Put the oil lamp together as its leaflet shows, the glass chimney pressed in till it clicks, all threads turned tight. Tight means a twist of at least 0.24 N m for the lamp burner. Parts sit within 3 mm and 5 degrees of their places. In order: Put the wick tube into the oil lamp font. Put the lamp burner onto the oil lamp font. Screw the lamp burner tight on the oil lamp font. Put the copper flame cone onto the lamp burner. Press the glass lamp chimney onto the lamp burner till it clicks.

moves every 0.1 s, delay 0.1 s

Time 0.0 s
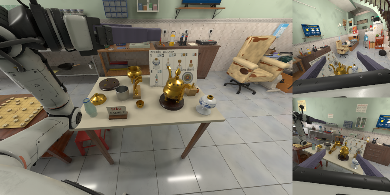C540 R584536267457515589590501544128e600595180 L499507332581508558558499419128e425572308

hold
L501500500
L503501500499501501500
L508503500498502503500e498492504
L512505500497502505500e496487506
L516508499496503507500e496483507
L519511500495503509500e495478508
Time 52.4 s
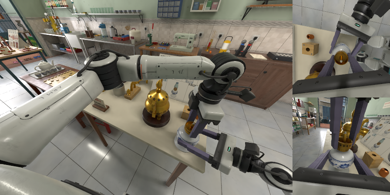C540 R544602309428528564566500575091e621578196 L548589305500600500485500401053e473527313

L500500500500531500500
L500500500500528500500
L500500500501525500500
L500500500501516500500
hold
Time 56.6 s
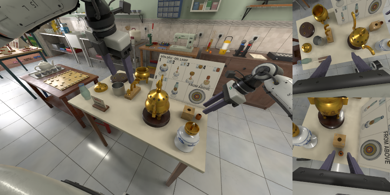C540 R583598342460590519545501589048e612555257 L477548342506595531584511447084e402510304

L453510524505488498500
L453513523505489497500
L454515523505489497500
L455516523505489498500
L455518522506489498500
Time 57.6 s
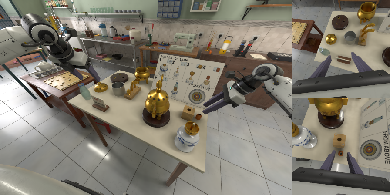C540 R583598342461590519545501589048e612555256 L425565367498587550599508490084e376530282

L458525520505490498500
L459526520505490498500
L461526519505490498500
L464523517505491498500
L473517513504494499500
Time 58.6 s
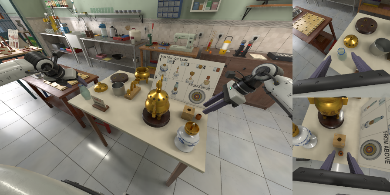C540 R583598342461590519545501589048e612555256 L391586384489580559598500519084e371535274

hold
hold
L501499500
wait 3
R500507501 L500507503
R499514501 L499515507
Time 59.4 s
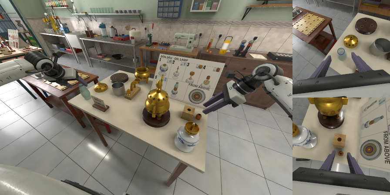C540 R583598342461590519545501589048e612555256 L392586384489580559598500519084e371535274

R496522502 L499525510499500500500
R495526503501500500500 L499531512
R495524503 L498534513e507501514
R496518502 L497533513e507501515
R498513501 L497528511e506502513
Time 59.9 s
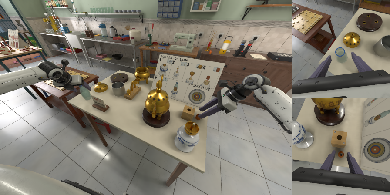C540 R581610343461590520545500589048e610560256 L391600390489580558598500519084e374536280

R499510501500500500469 L498522509e506504510
R499505501 L499515507e505503509
R499502500 L499511504e503500506
L500505502e502500503
hold
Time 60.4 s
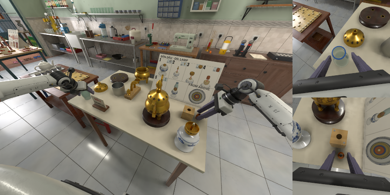C540 R580614344461590520545500589040e609562256 L390611394489580559598500518084e377537285

hold
L500500500500500500463
hold
L500501500
hold
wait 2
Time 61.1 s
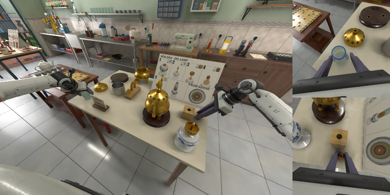C540 R580614344461590520545500589027e609562256 L390612394489580559598500519060e378537285

hold
hold
R502492499
R502482497500501500500
R498471492500502500500
R492463486500504500500
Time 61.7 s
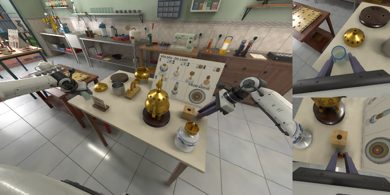C540 R580610343461590520546500589027e610561255 L390612394489580559598500519057e378537285

R484461480500506500500
R479463476499507500500
R476464474499507501500
R476464474499507501500
R476464474499507501500
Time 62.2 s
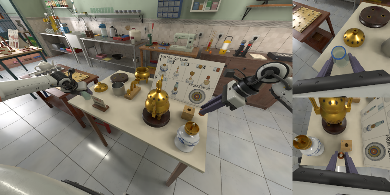C540 R572590332464590525556499583027e617556249 L390612394489580559598500519057e378537285

R474465474499508501500
R473467473500508500500
R473470471500508500500
R472481470499509501500
R472493471499509501500
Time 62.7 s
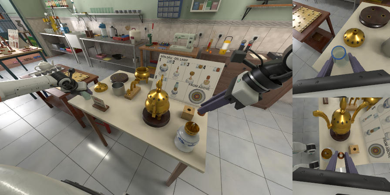C540 R558571317469590531568499573027e620550248 L390612394489580559598500519057e378537285

R479500477499507501500
R486503485499504501500
R493503493
hold
hold
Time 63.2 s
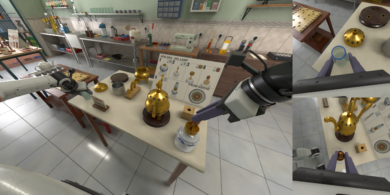C540 R548570306471590533576500565027e619550249 L390612394489580559598500519057e378537285

hold
R499508500
R498517500
R499522500
R500523500
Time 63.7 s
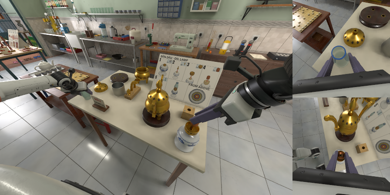C540 R547574306471590533576500565027e620552248 L390612394489580559598500519057e378537285

R500519500
R500512500
R500506500
hold
hold
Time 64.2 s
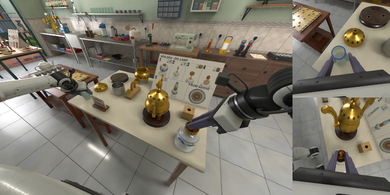C540 R547582306471590533576500565027e620556245 L390612394489580559598500519057e378537285

R500500500500500500540
R500500500500500500540
R500500500500500500540
R500500500500500500540
R500500500500500500533
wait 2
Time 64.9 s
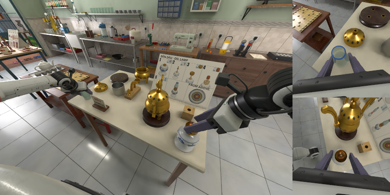C540 R547582306471590533576500565067e620556245 L390612394489580559598500519057e378537285

hold
R500500500501500501540 L500495500
R500499501503500502540 L501486500
R499498501505499505536 L505474497
R498498501508498508500 L512463493
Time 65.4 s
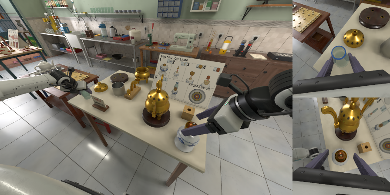C540 R547582307470589535576500565111e621557243 L390609394489580559598500519057e377536285

R497499502510497510500 L521459489500501500500
R497499502511497511500 L530462484500502500500
R497501502512497512500 L535465481500503500500
R497503502512497512500 L537466480500503500500
R498507502512498512500 L539468480500503500500
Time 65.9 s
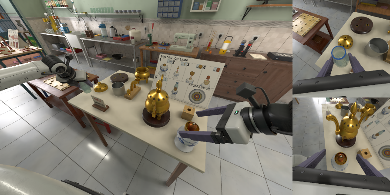C540 R545582308452573548572501569128e626563227 L403589387490580560599500516057e375534280

R498513502511498511500 L540469480500503500500
R498519501510498510500 L541470480500504500500
R499524501509498509500 L542472480500505500500
R500527500508498508500 L544474480499505500500e508488512
R500528500508498508500 L546476479499506500500
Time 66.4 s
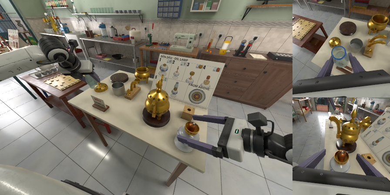C540 R544590309438552559569501573128e627568207 L425571376494579561600500509057e376531283

R500525501507499506500 L547478479499507500500
R500519501505499504500 L547481480499508500500
R500512500503499503460 L548483480499509500500
R500505500501500502460 L549484480499510500500
R500501500500500500460 L550485480499510500500e521484519
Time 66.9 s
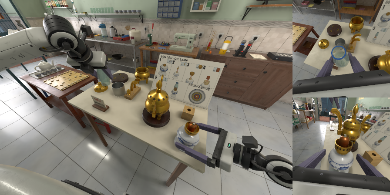C540 R544602309431538562567500574128e625573200 L451560364502580560600501495057e383525292

L550486480499510500500e523481518
L549487479499510500500
R500500499500500500471 L549487478499511499500
L549488477499512499500
L549490475499513500500
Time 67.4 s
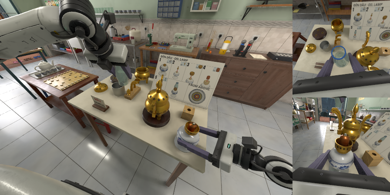C540 R544602309431538562567500574091e625573200 L478552353514581558597501476057e397516302

L548491473499514500500e528486512
L547492471500515499500e525487509
L547495469500516499500e525488508
L546497467500517500500
L544499466500518500500
